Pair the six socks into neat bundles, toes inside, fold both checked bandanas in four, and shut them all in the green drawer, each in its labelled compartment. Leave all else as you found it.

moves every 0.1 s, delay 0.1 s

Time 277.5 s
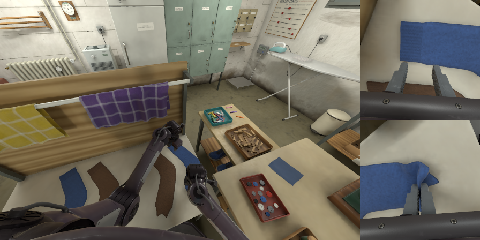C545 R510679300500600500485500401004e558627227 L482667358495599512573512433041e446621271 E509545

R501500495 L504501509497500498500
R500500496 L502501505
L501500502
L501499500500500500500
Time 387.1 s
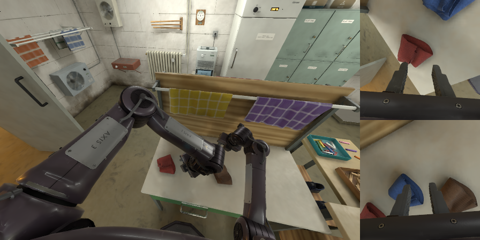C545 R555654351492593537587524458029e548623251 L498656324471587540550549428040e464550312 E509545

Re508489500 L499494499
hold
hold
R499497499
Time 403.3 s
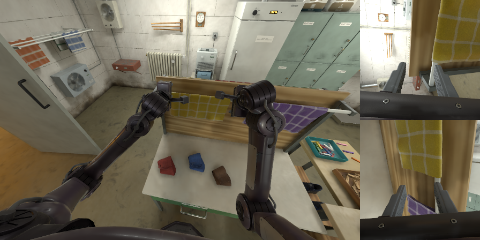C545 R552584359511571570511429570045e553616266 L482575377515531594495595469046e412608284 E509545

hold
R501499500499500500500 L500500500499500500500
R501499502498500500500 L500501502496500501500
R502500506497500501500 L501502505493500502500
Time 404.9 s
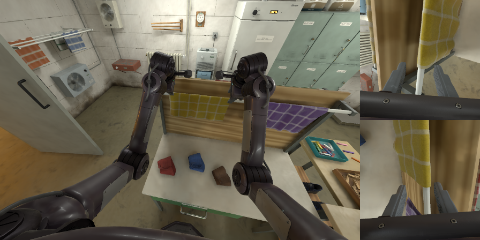C545 R554584377507588547513452587045e550598285 L483582391509581558487558420046e453599298 E509545

R501498509496500501500 L500502506489500502500
R500498505497500500500 L500500503492500501500
R500499502498500500500 L500500500495499501500
R500499500 L500499499
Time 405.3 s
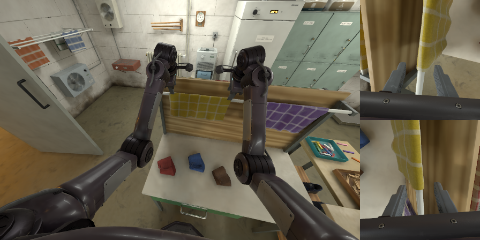C545 R555583381506591541514459590045e550591289 L484583394507590542486543411046e457590303 E509545

L499499499500500500500
hold
hold
hold
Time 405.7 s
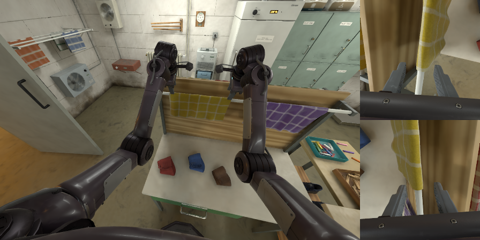C545 R555583382506591540514459590045e550591290 L484583394506591541486541410046e457589304 E509545

hold
hold
L499500499
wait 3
R500501499499500500500 L499500499499500500500
R500502500498501501500 L499502499498500500500
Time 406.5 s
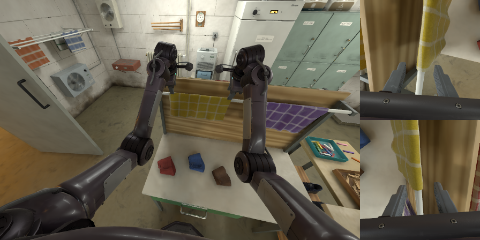C545 R555583382506591540514459590045e551591290 L484584394506591541486541410046e457589304 E509545

R500504500496501501500 L500504501496500501500
R500506501495500501500 L499506502494501501500
R501508502493501501500 L499508502493501501500
R501510502492501501500 L499509502493501501500
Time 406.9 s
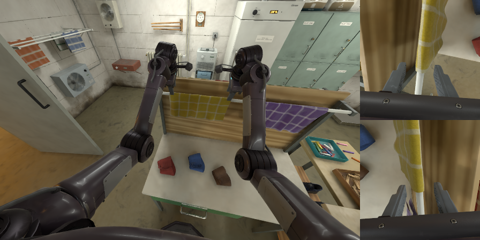C545 R555586383505594534515466593045e551588291 L483586396505594534485534407046e457586305 E509545

R501510501493501501500 L499509501493500501500
R501510501494500501500 L500510500493500501500
R500510500495500501500 L500510500494500501500
R500510500496500501500 L500510500496500501500
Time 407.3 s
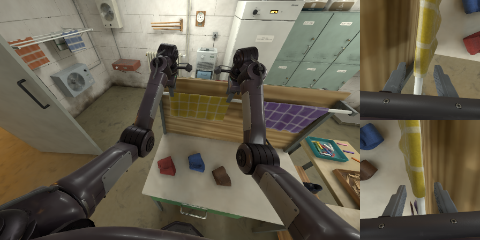C545 R556591384504597523516477596045e551584293 L483591397504597523484523404046e458582307 E509545

R500509499497500501500 L499509500497500501500
R500508499497500501500 L499508499497500501500
R500505499498500500500 L500505499
R500503499499500500500 L500503499499500500500
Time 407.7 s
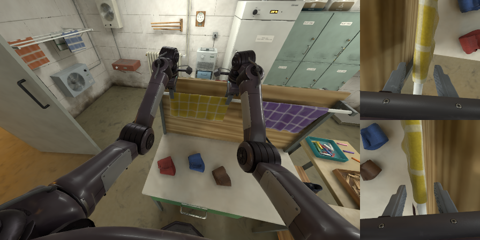C545 R556595385503598518517482597045e552583294 L483595398503598518484518403046e458580308 E509545

hold
hold
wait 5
R499499498
hold
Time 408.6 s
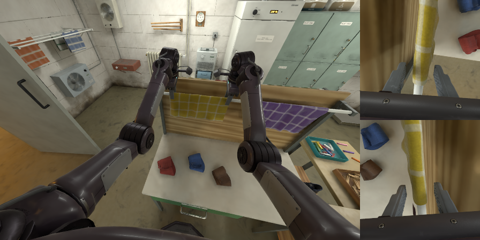C545 R556596385503598517517482597045e552582294 L483596398503598517484517403046e458579308 E509545

hold
hold
R499499498500500500497 L499499498500500500497
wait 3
R500499498500500500497 L500499498500500500497
hold
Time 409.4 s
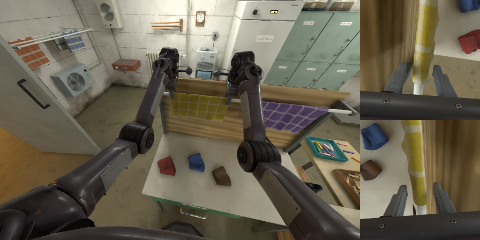C545 R556596385503598517517482597042e552582294 L483596398503598517484517403043e458579308 E509545

R500499498500500500497 L500499498500500500497
hold
R500499498500500500497 L500499497500500500497
hold
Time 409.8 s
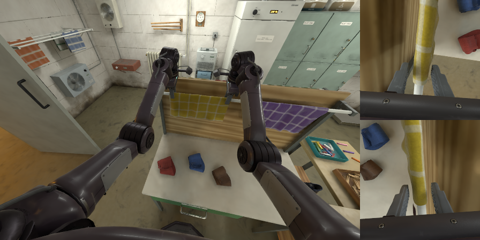C545 R556596385503598517517483597037e552582294 L483595398503599517484517403037e458579308 E509545

R499499497500500500497 L499500498500500500497
hold
R499499498500500500497 L499499498500500500497
hold
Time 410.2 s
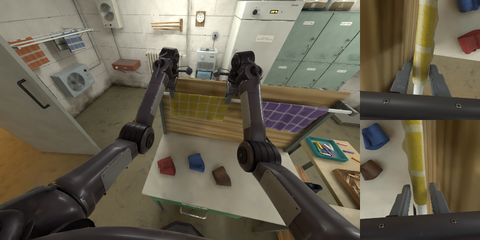C545 R556596385503599517517483597031e552582294 L483596398503599517484517403031e458579308 E509545

R500499498500500500497 L500499498500500500497
hold
R500499498500500500497 L500499498501500500497
hold
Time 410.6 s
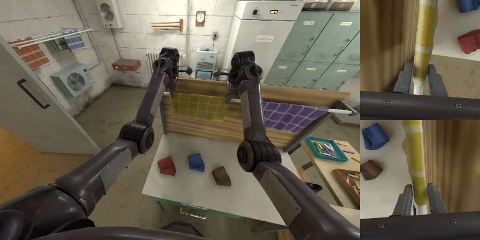C545 R556596385503599517517483597025e552582294 L483596398503599517484517403025e458578308 E509545

R500499498501500500497 L499499498500500500497
hold
R499500498500500500497 L499499498500500500497
hold
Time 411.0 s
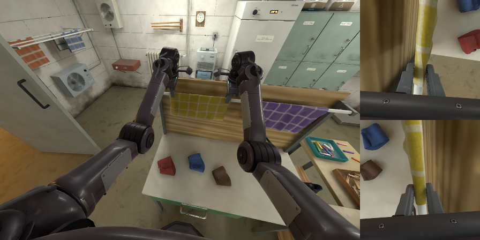C545 R556595385503598518517482597019e552582294 L483595398502599517484517403019e458579309 E509545

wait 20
R499499498
L499498498
R499498498 L499497498
R499497498 L500497498501500499500
R499497498 L500496498
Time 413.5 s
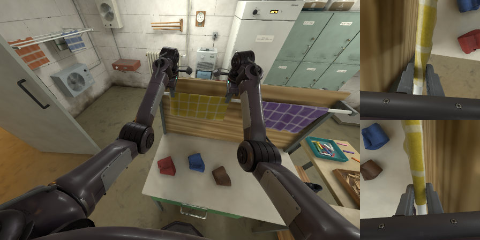C545 R556595385503598517517483597019e551582294 L483595398502599517483517403018e458579308 E509545

R499496497501500500500
R500496497 L499497498
R500497497 L499496498501500500500
R500497497
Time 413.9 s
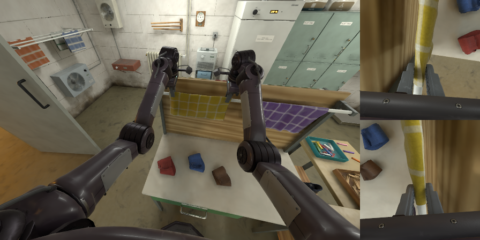C545 R556595385503598518517482597018e551582294 L483595397503598517484518403018e458579308 E509545

R500496497 L500497498
L500496498
R499497498501500499500 L500496498501500500500
R499497498 L500496498
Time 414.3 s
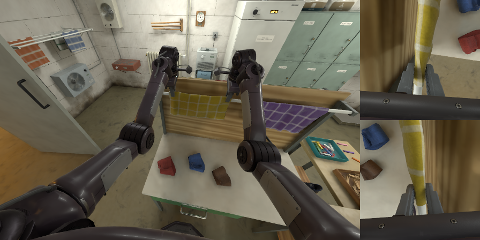C545 R556594384503598518517482597018e551582294 L483594397503598518484518403018e458579308 E509545

R500497497
R500497498 L499497498
R500498498500500500497 L499497498501500500497
R500498498
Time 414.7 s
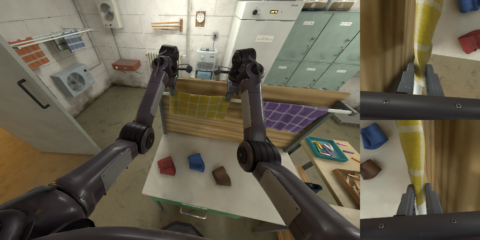C545 R556593385504598519517481597017e552582294 L483593397503598518483518403018e458579308 E509545

R499498498 L500499498
R499498498501500500497 L500498498
R500498498 L500497498500500500497
R500498498500500500497
